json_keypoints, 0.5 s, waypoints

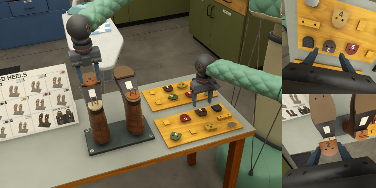R 1012 -224 337, 0 1 -100, -94 34 0, 54. L 541 -59 80, 0 0 -100, 94 -35 0, 68. Base. Camera 1377 656 886, -46 -68 -57, -80 60 -7
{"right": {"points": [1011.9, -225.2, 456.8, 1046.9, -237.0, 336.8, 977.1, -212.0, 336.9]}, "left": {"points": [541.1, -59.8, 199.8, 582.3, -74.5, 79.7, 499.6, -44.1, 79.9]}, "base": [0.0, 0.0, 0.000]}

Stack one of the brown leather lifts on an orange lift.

{"right": {"points": [1017.7, -205.6, 417.7, 1047.9, -217.0, 297.8, 988.4, -194.1, 297.6]}, "left": {"points": [542.5, -59.4, 169.6, 583.7, -74.1, 49.5, 501.0, -43.6, 49.7]}}
